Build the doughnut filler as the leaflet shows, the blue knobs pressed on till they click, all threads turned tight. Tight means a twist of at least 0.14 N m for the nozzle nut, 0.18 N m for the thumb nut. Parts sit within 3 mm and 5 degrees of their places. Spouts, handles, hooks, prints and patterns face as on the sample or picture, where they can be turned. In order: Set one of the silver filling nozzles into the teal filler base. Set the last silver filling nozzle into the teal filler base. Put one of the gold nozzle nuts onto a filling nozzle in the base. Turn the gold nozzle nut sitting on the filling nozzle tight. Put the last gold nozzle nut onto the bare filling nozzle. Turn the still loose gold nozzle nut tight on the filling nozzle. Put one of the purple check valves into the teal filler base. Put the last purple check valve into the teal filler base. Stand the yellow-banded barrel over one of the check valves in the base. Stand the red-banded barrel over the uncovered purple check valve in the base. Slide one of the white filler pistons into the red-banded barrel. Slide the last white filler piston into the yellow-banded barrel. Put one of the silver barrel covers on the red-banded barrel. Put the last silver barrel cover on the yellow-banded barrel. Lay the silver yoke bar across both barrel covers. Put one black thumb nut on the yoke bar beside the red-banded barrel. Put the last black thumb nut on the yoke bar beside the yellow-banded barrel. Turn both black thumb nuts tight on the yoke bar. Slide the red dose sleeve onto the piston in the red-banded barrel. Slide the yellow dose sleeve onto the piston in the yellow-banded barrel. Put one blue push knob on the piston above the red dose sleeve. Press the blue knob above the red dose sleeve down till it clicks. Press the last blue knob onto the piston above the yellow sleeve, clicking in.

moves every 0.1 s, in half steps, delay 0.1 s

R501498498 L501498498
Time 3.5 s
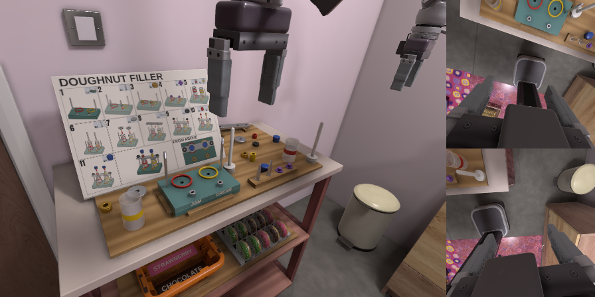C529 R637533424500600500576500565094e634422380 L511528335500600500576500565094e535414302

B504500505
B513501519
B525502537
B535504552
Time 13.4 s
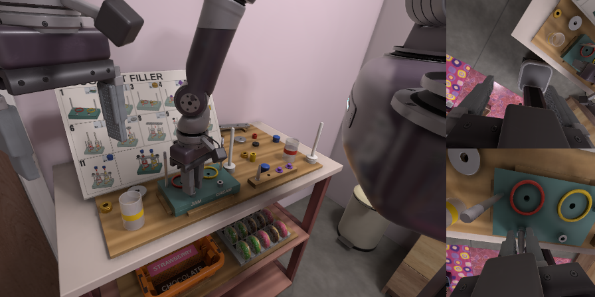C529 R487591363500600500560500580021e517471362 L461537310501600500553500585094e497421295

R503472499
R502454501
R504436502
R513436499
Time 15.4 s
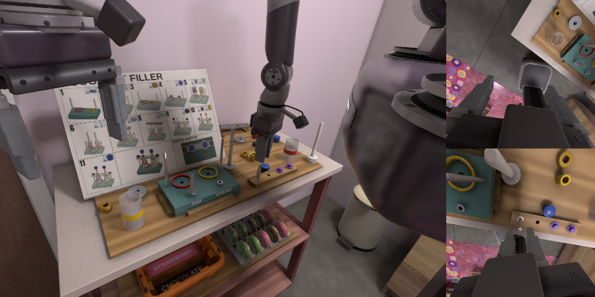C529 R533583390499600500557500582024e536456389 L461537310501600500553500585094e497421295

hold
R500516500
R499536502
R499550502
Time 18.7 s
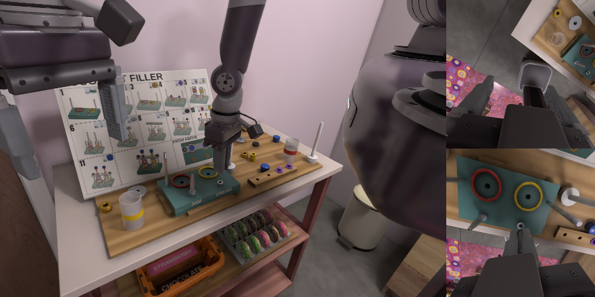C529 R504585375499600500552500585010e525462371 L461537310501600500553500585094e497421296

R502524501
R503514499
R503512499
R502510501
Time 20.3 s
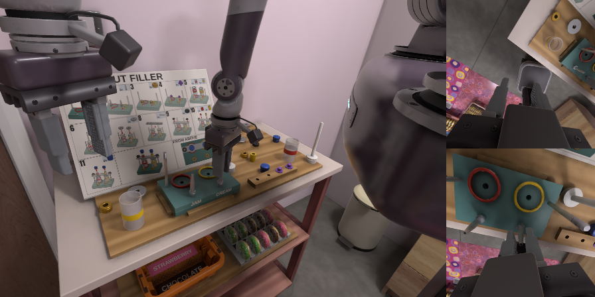C529 R504583375499600500552500585020e526459371 L457546317501600499552500585040e490429302

R514450523 L471578566
R528472545 L471578566501498503500
R546494564500498500500 L470578565
R559510576500498500520 L470578565
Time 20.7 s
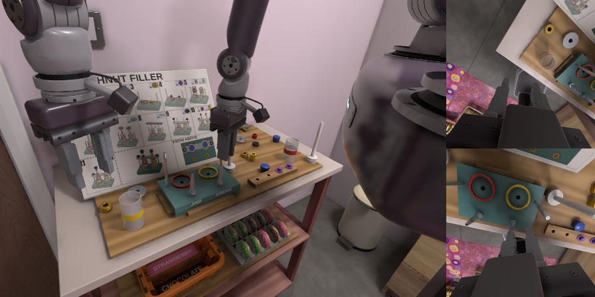C529 R509576383499600500552501586020e530453378 L450563330501600499551500586040e482446312

R565520581500498500500 L470578565
R569524582501498498500 L470580563502498501500
R566524583501498498500 L471578562
R557528586 L472578560501498503500
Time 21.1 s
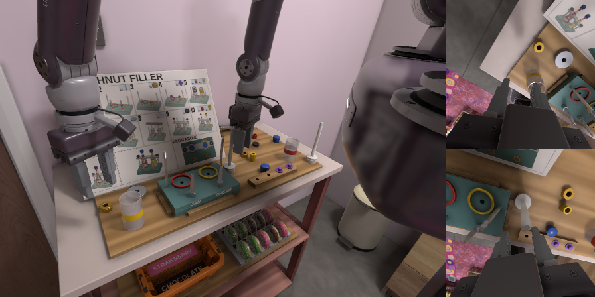C529 R522581401499600500551501586040e537456393 L443580344502600499550500586040e478467320

R545534592500498500500 L473578558
R528542591 L476570551
R512548588503498499500 L480556541
R500548574 L486534527
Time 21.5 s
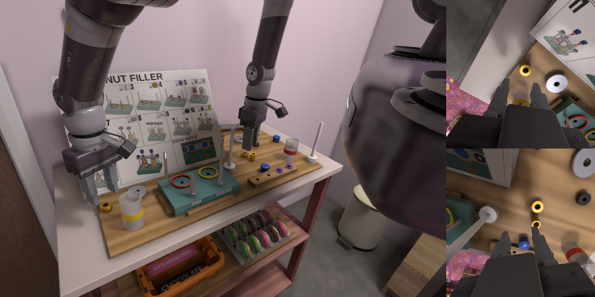C529 R528588418499600499550502587040e542462404 L439594353502600498550501587040e478485324

R495540557 L493514510
R493526536502498501500
L502498496502498501500
hold
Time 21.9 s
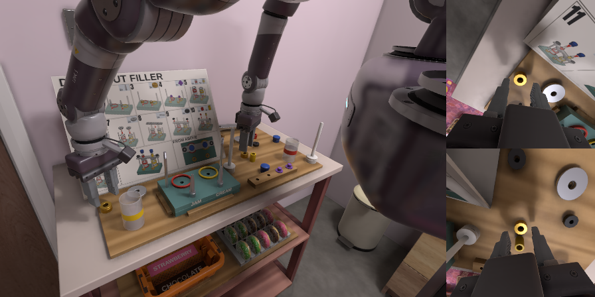C529 R526596429499600499549501587040e544473411 L437597356501600499550500587040e479494325

R501498498
hold
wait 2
R499498497
hold
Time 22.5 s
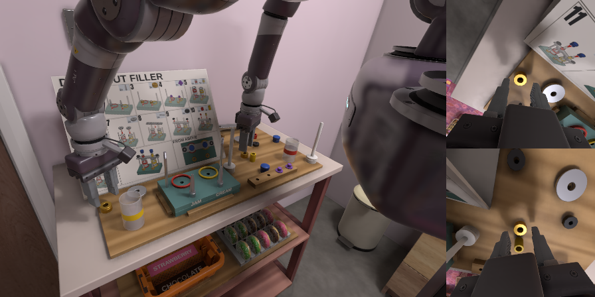C529 R526596429499600500549500587040e544473411 L437597356501600499549500587040e479494324

hold
hold
L501512498
L501526498
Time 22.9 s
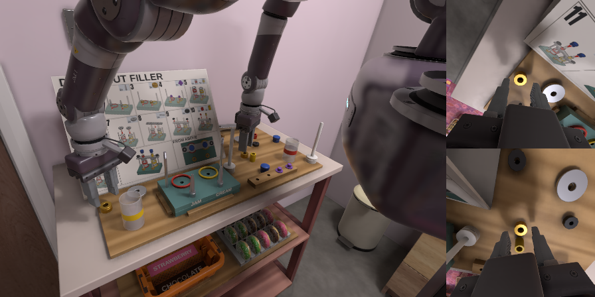C529 R526596429499600500549500587040e544473411 L437597356501600499549500587040e479494324

L502534496
L502530496
L502520496
L501508498
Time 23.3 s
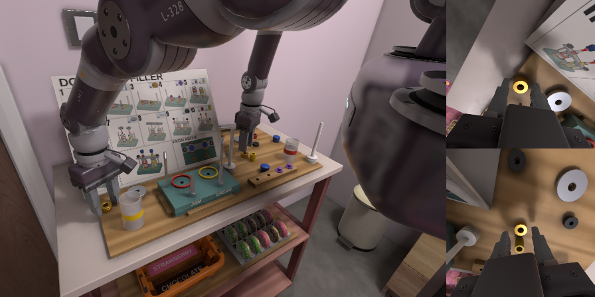C529 R526596429499600500549500587040e544473411 L437604356501600499549500587040e481504323

L503502499
hold
hold
L502498496500502500460
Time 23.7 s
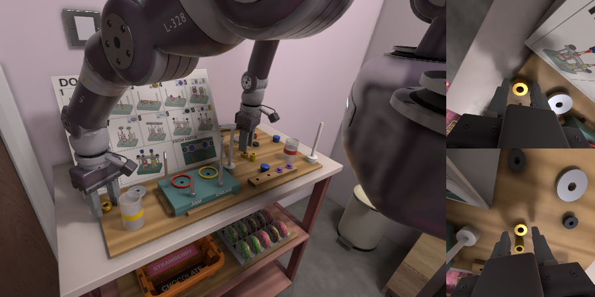C529 R526596429499600500549500587040e544473411 L437605356501600499549500587040e481505323

hold
hold
hold
L503494499
L503484499
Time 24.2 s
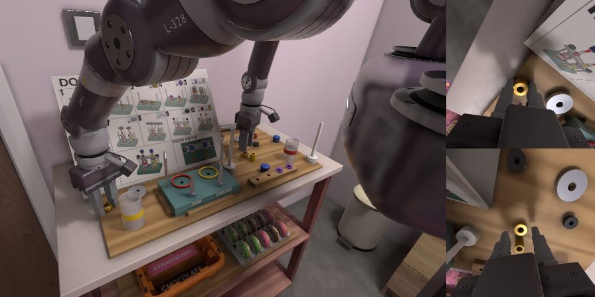C529 R526596429499600500549500587040e544473411 L437605356501600499550500587027e481505323

L503468497
L514450497
L527434499500498500500
L545424498
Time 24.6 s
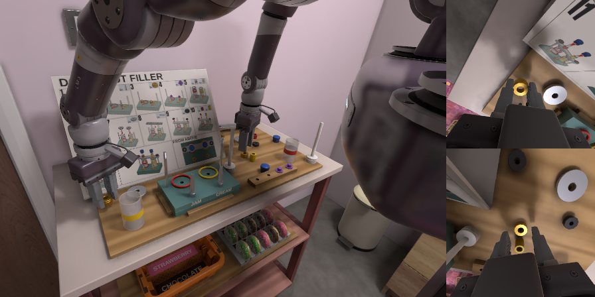C529 R526596429499600500549500587040e544473411 L440596356500600500549500587027e479490325

L556420496
L570428489498498499500
L583444486
L595464482499498497500
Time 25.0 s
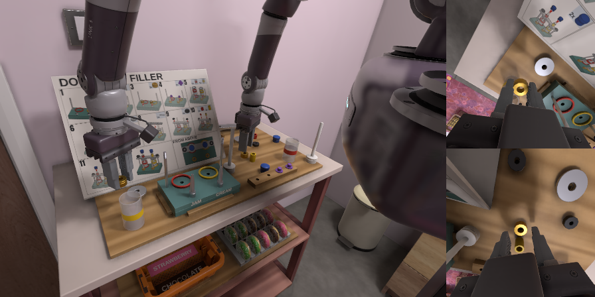C529 R526596429499600500549500587040e544473411 L451583355499600499548501588027e482471327

L600480485
L604486493501498498500
L601488504501496498500
L595488522
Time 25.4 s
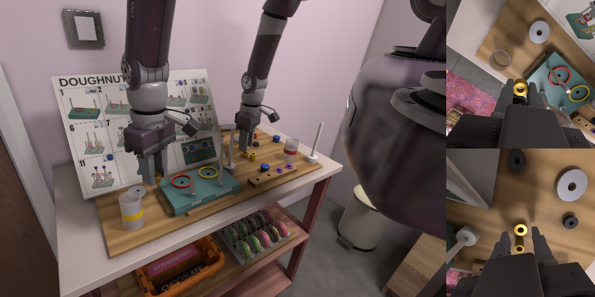C529 R526596429499600500549500587040e544473411 L474578354500600500547500589027e494457332

L584488537
L565490541500498500500
L545494537
L523496523
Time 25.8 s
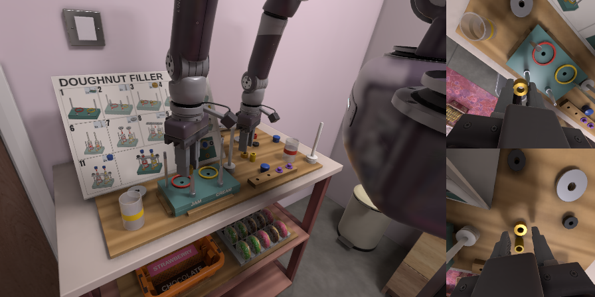C529 R526596429499600500549500587040e544473411 L488576362500600499545501589027e503454338

L508498506501500498500
L501498498
hold
hold
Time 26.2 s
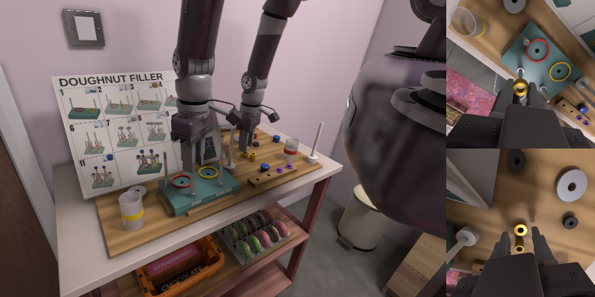C529 R526596429499600500549500587040e544473411 L489576363500600499545500589027e504455338

hold
L502510496
L502522494
L502522496
L499518497
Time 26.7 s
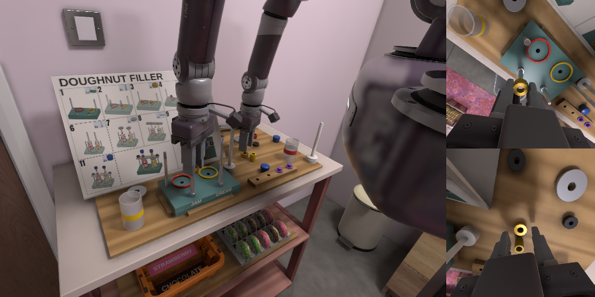C529 R526596429499600500549500587040e544473411 L489579362501600499545501589027e503458339

L499526497
L501538498
L501548498
L501550498
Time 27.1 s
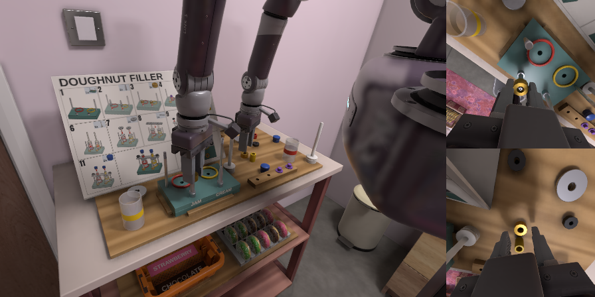C529 R526596429499600500549500587040e544473411 L489586362501600499545501589027e502465341

L501542498
L501530498
L502516496
hold
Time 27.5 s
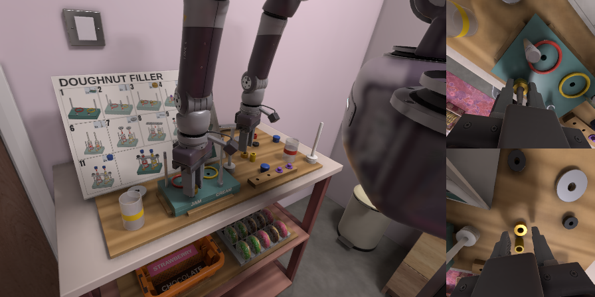C529 R526596429499600500549500587040e544473411 L489594362501600499545501589027e502471342

hold
hold
L501502498500542500500
L501502498500584500500
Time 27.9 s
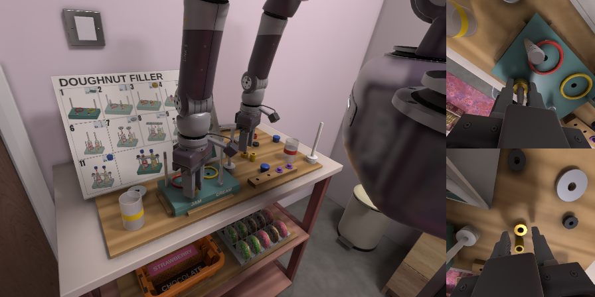C529 R526596429499600500549500587040e544473411 L489594362500600499555501584027e502471342

L501502498500604500500
L501502498500604500500
L501502498500604500500
L501502498500606500500
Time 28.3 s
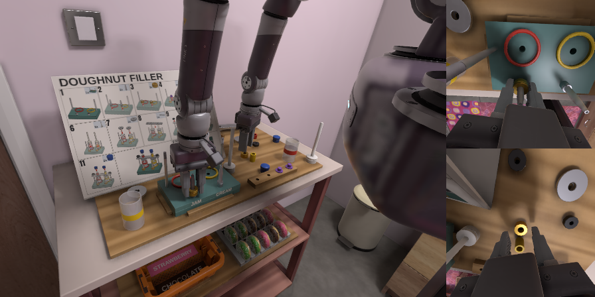C529 R526596429499600500549500587040e544473411 L489594362500600499597500524027e502471342

L503502499500606500500
L503502499500606500500
L503502499499608497500
L503502499498606499500
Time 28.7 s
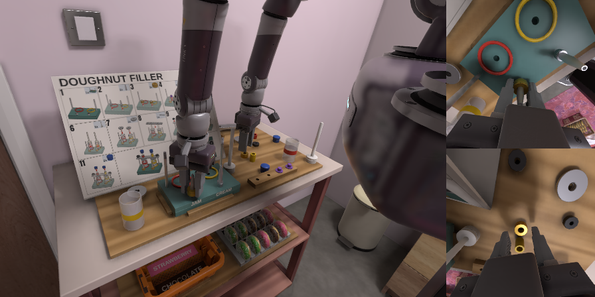C529 R526596429499600500549500587040e544473411 L488594362500600499586499450027e502471341

L503502499500604500500
L503502497501606498500
L503502497501606498500
L503502497500606500500
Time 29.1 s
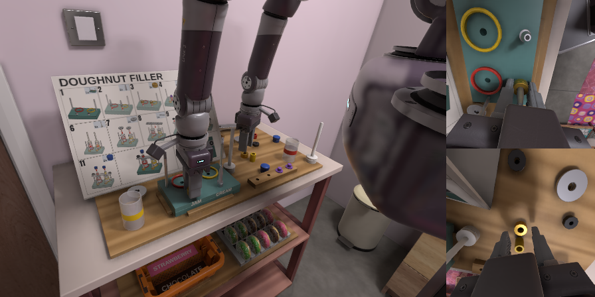C529 R526596429499600500549500587040e544473411 L488595363500600499528499404027e501472341

L503502497500604500500
L503502497501606498500
L503502497501606498500
L503502497500598500500
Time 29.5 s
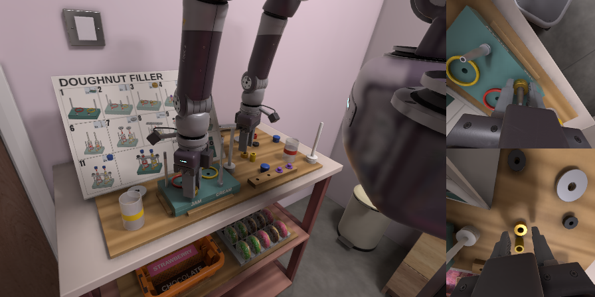C529 R526596429499600500549500587040e544473411 L488595363500600499462499407027e502472342

L504500495500564500500
hold
hold
hold
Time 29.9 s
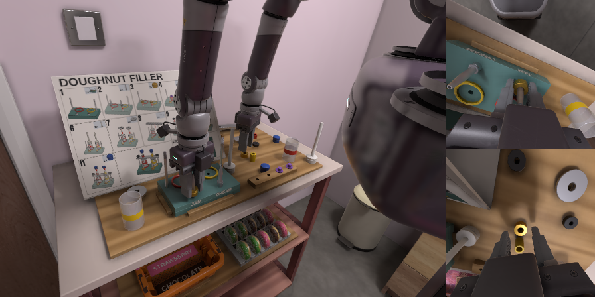C529 R526596429499600500549500587040e544473411 L488595363500600500431500427027e502472342

L504502495498502499510
L504502495499502497507
L503500497501500498500
hold
L499498497500474500500
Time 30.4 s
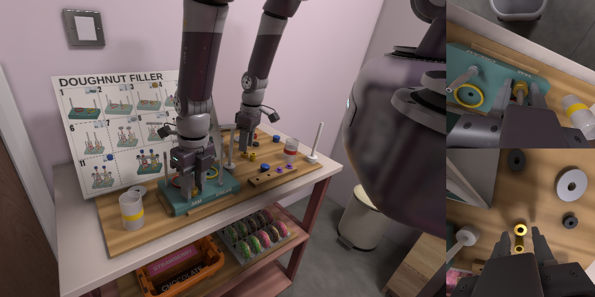C529 R526596429499600500549500587040e544473411 L489595363501600499431500428034e502472342

L500498496500432500500
L502498496499400502500
L501498498499388502500
L501498498500388500500
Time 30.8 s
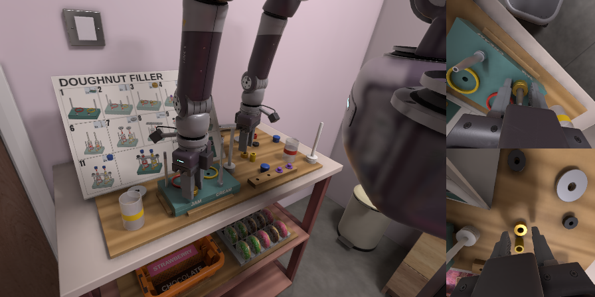C529 R526596429499600500549500587040e544473411 L489595363500600499476499403034e502472342

L501498498500386500500
L501498498500386500500
L502498496500386500500
L502498496499388502500
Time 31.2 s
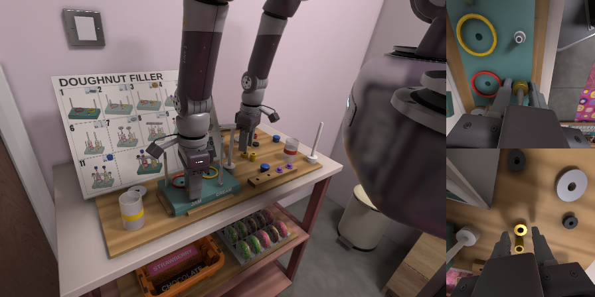C529 R526596429499600500549500587040e544473411 L489595363501600499547499412034e502472341

L501498498499388502500
L501498498500388500500
L501498498500388500500
L499498497500386500500
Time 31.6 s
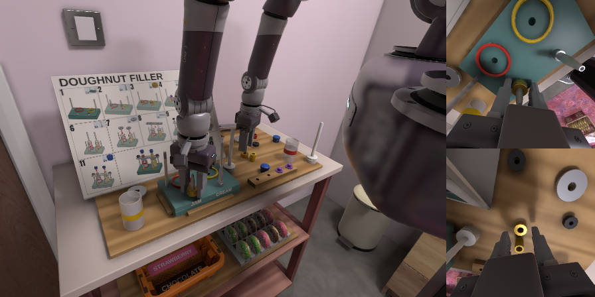C529 R526596429499600500549501587040e544473411 L489595363501600499599499485034e502472341

L499498497502386501500
L502498496499386502500
L502498496500386500500
L501498498500388500500
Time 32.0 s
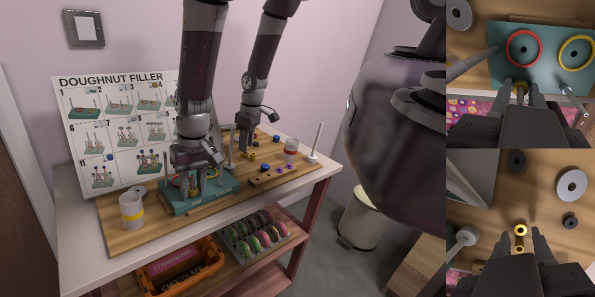C529 R526596429499600500549500587040e544473411 L489595362500600499584500555034e502472341

L501498498500386500500
L501498498499386502500
L501498498499388502500
L501498498502386501500
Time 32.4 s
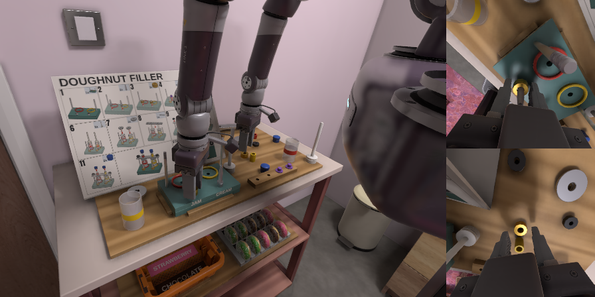C529 R526596429499600500549500587040e544473411 L489595362501600499517501599034e502472341

L501498498502386501500
L500498496500388500500
L502498496500388500500
L501498498500388500500
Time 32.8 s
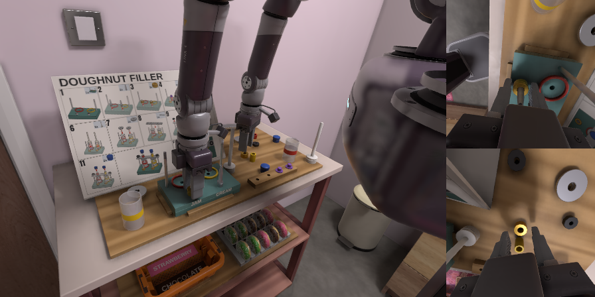C529 R526596429499600500549500587040e544473411 L489595362501600499431501572034e502472341

L501498498499388502500
L501498498499388502500
L502498496500386500500
L502498496502412501500
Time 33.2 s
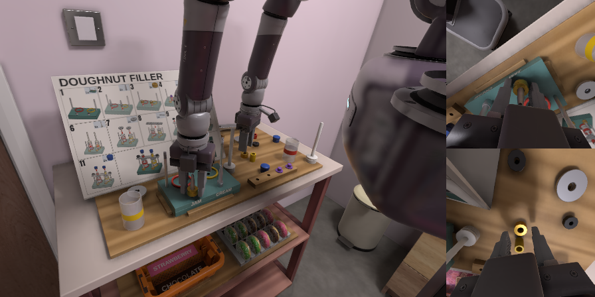C529 R526596429499600500549500587040e544473411 L489595363501600499400501508034e502472341

L501500498502456501500
L501500498
hold
L500498496500502500467
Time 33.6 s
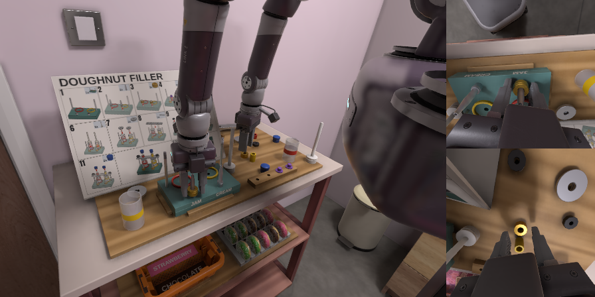C529 R526596429499600500549500587040e544473411 L489595363501600500405501468034e502472341

hold
L501498498
hold
hold
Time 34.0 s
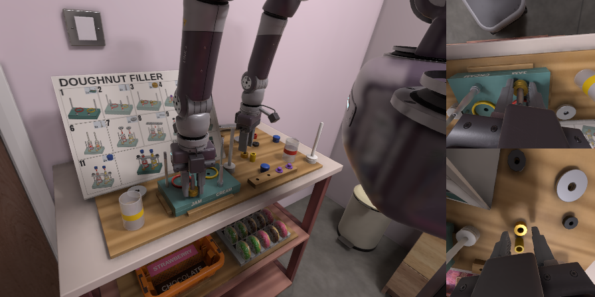C529 R526596429499600500549500587040e544473411 L489595362501600499405500469027e502472341

hold
L501498498500546500500
L501498498500592500500
L501498498500612500500
L501498498500612500500
